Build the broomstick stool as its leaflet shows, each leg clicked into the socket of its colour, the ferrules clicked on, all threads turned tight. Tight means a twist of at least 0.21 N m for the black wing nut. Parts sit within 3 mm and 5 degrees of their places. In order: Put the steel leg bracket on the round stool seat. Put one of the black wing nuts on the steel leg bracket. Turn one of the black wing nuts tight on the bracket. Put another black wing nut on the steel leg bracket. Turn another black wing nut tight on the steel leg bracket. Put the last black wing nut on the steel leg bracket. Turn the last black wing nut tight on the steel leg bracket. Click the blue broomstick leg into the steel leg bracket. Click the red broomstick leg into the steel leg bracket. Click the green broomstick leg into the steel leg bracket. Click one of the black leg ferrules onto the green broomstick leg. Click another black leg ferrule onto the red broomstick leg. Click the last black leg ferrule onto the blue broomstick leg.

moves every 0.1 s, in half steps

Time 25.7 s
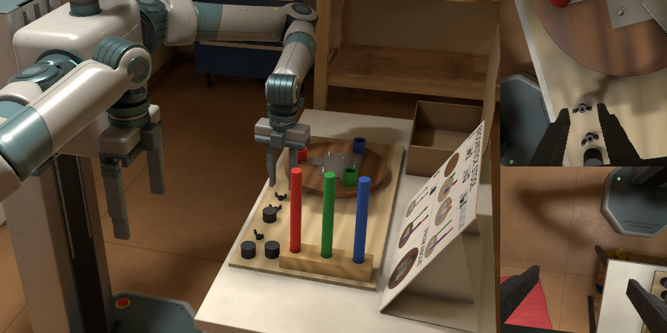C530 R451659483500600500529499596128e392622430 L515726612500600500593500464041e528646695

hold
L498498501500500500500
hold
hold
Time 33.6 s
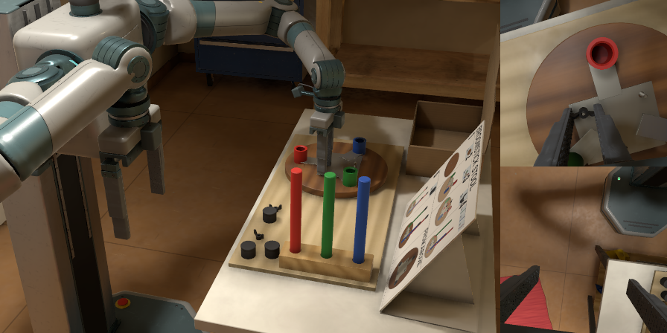C530 R451659483500600500529500596128e392622430 L545727637500600500549500587031e516647716

L498500501500622500500e505484497
L498500501500586500500
L498500501500546500510
L498498501500514500508
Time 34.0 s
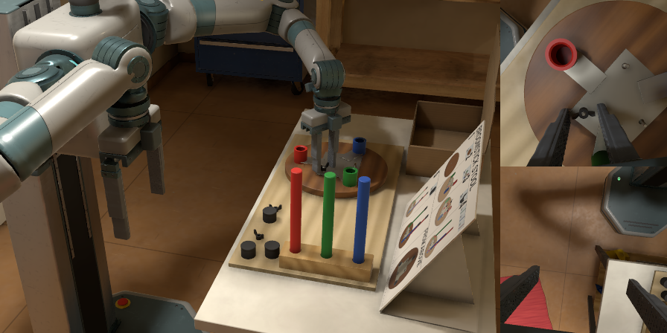C530 R451659483500600500529500596128e392622430 L545727637500600500584500555040e516645715

hold
hold
L500498500
L506494490
L513490480500502500500
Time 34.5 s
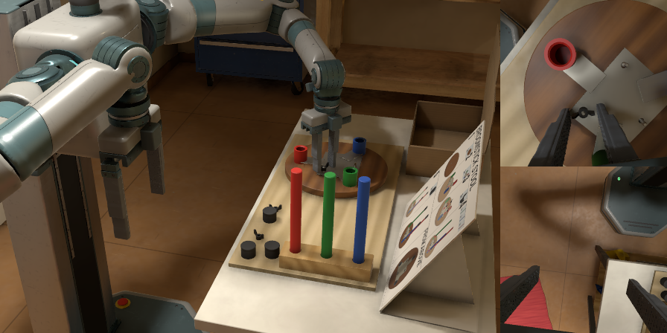C530 R451659483500600500529500596128e392622430 L545727636500600500584500555039e517645715

L517488471
L517490471
L512494479
L504496491499500498461
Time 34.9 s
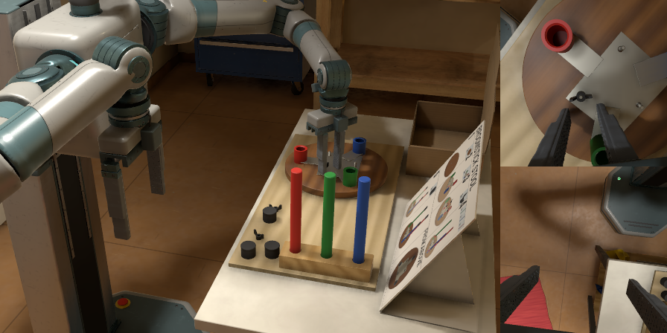C530 R451659483500600500529500596128e392622430 L548725631500600500584500554039e520645710

hold
hold
hold
L496500500
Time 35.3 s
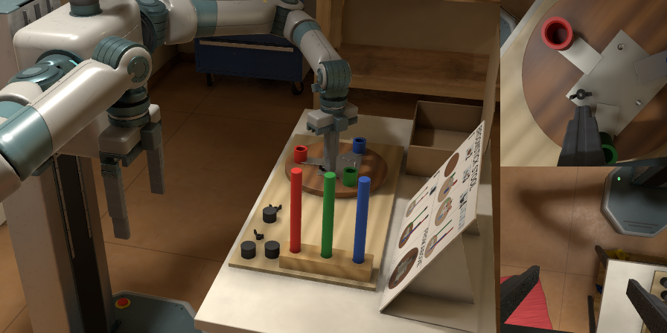C530 R451659483500600500529500596128e392622430 L548725631500600500584500554000e520645710

L478500495
L455500495
L443498511
L443498533
